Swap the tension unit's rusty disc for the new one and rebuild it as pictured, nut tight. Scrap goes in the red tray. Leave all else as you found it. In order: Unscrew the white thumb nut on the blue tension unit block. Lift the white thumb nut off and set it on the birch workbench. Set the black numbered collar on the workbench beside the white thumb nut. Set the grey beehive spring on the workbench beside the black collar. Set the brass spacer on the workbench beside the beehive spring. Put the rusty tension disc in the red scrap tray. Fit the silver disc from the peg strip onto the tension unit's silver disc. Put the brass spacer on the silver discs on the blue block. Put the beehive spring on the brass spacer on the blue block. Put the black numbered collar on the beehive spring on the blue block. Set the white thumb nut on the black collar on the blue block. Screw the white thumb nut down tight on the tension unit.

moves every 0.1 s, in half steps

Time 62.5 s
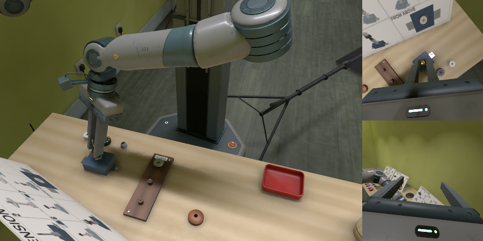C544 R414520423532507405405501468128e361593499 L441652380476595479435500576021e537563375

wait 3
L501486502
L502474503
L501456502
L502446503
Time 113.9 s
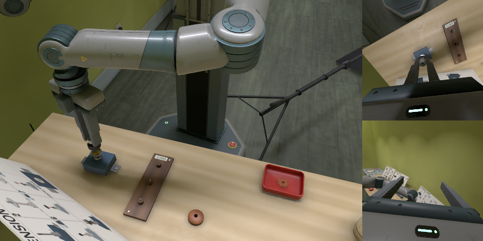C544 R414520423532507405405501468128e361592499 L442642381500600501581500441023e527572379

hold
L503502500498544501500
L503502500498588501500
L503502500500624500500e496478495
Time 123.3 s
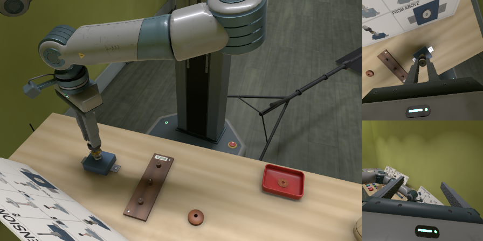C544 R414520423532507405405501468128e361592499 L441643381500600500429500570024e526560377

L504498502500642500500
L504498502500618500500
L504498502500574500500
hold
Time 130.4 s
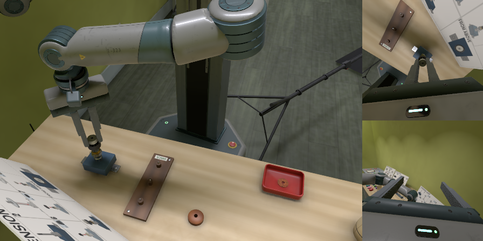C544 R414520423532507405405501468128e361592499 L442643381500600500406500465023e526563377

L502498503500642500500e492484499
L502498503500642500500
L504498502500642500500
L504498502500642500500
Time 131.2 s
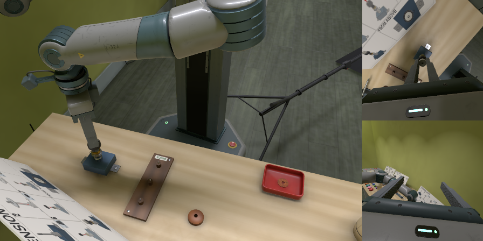C544 R414520423532507405405501468128e361592499 L442643381500600500472500596023e525558376

hold
hold
hold
L504498502500500500500
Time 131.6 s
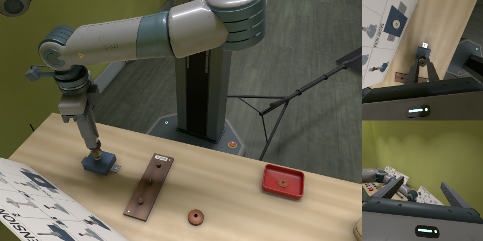C544 R414520423532507405405501468128e361592499 L442643381500600500495500600023e525558376

hold
L504498502500500500514
L504498502500500500510
hold
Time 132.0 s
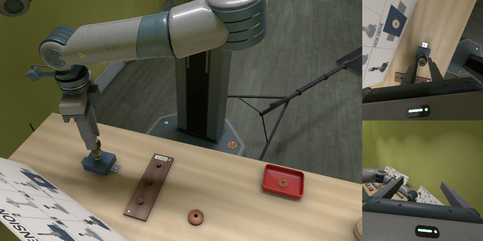C544 R414520423532507405405500468128e361592499 L442643381500600500495500600033e526558376

hold
L501498502500474500500
L501498502500430500500
L501498502500390500500e497506502
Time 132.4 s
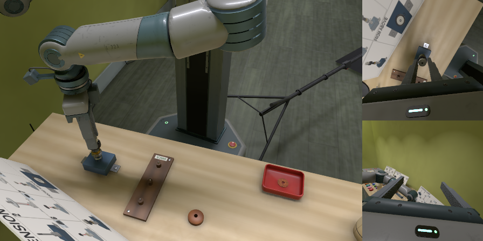C544 R414520423532507405405501468128e361592499 L442643381500600500474500597033e525559376

L503498500498368501500
L503498500498360501500
L503498500500358500500
L503498500500358500500e500514503
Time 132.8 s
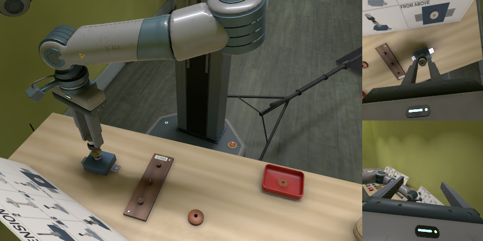C544 R414520423532507405405501468128e361593499 L442643381500600500413500548033e526560377

L503498500500358500500
L503498500498358501500
L504498502500358500500e500514503
L503498500500358500500
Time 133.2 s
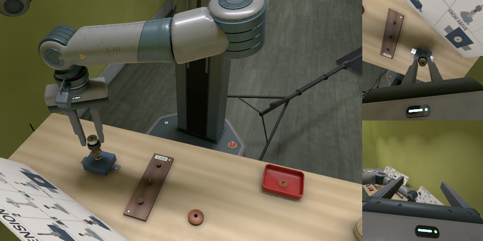C544 R414520423532507405405501468128e361592499 L442643381500600500405500469033e526563377

L503498500500358500500
L501498502500358500500
L501498502498358501500e501516504
L504498502500358500500
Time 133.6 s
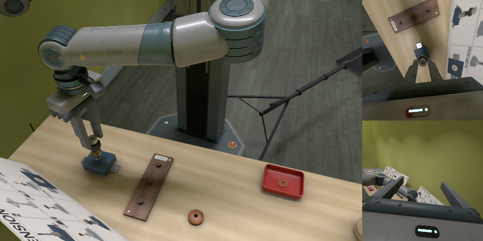C544 R414520423532507405405501468128e361592499 L442643381500600500449500414033e526565377

L504498502500358500500
L503498500500358500500
L503500500500358500500e499522506
L501498502498358501500
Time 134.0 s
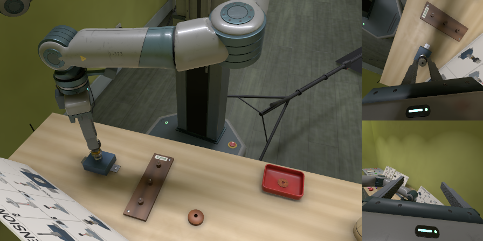C544 R414520423532507405405501468128e361593499 L442643381500600500538500408033e527569378

L504498502500358500500
L503496500500358500500
L503500500501358502500e499526508
L501498502498358501500
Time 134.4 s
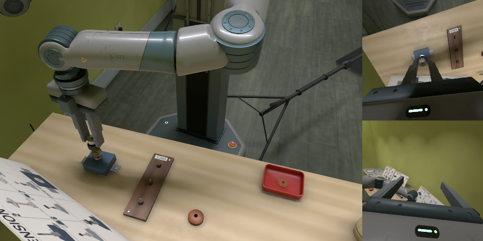C544 R414520423532507405405501468128e361592499 L442643381500600500594500465033e527573379

L501498502498358501500
L502498503500358500500e497524510
L503498500501358502500
L503498500500358500500
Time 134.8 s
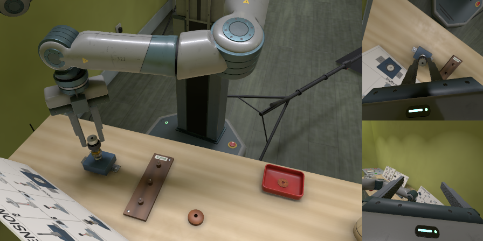C544 R414520423532507405405501468128e361592499 L442643381500600501589500545033e527577381

L503500500498358501500e497530512
L501498502498382501500
L502500503498426501500
hold
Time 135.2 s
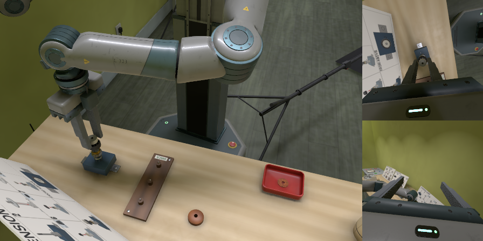C544 R414520423532507405405501468128e361593499 L442643381500600500546500589033e527581382

L504498502500492500500
L503498500500498500467
hold
hold
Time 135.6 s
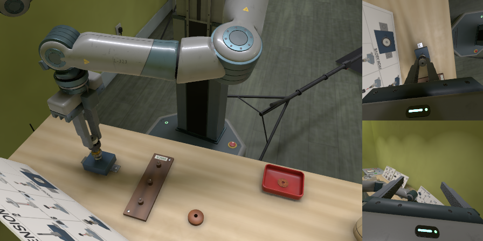C544 R414520423532507405405501468128e361593499 L441643381500600500545500590023e527581383

hold
L504498502500526500500
L504498502500570500500
L504498502500610500500e499472488
L504498502500634500500
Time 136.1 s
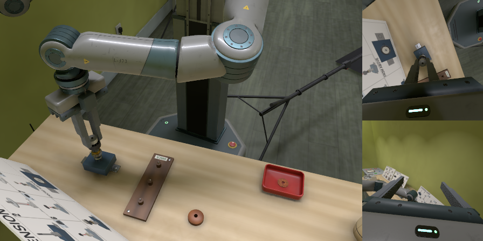C544 R414520423532507405405501468128e361593499 L442643381500600500569500572023e527580382

L504498502500640500500
L504498502500642500500
L504498502499642498500
L504498502499642498500e494470492
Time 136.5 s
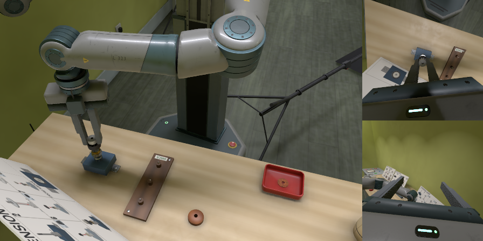C544 R414520423532507405405501468128e361592499 L442643381500600500600500499023e527575380

L503498500499642498500
L503498500499642498500
L503498500499642498500
L503498500499642498500
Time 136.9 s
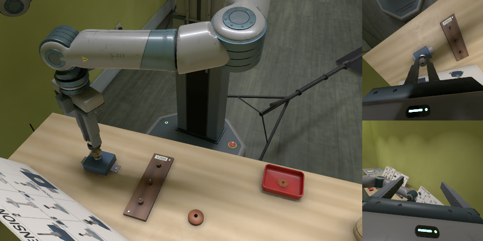C544 R414520423532507405405500468128e361593499 L442643381500600500567500426023e527571379

L503498500499642498500e492476496
L504498502499642498500
L504498502499642498500
L504498502499642498500
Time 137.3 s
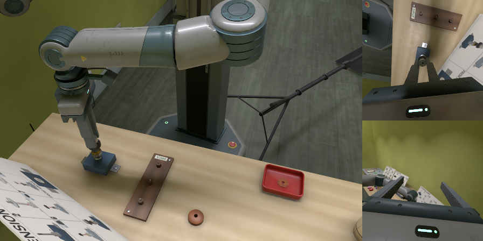C544 R414520423532507405405501468128e361593499 L442643381500600500491500400023e527567378

L504498502499642498500e493480498
L502498503500642500500
L502498503500644500500
L502498503500644500500
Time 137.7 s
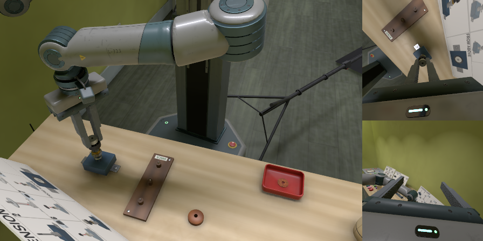C544 R414520423532507405405501468128e361593499 L442643381500600500421500439023e526564377

L502498503500644500500e496482498
L502498503500642500500
L502498503500642500500
L502498503500642500500
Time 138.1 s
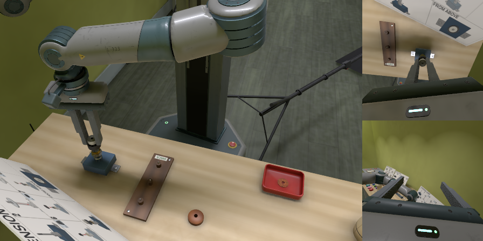C544 R414520423532507405405501468128e361592499 L442643381500600500401500517023e526561377

L504498502500642500500e494488499
L504498502500642500500
L504498502500642500500
L504498502500642500500
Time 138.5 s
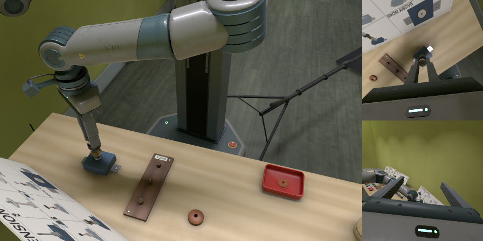C544 R414520423532507405405501468128e361592499 L441643381500600500445500584023e526559376

L504498502500618500500e493490501
L504498502500574500500
hold
hold
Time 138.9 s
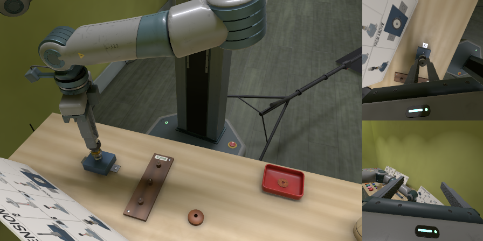C544 R414520423532507405405501468128e361592499 L441643381500600500494500600023e525558376

hold
hold
L504498502500500500515
L504498502500500500510
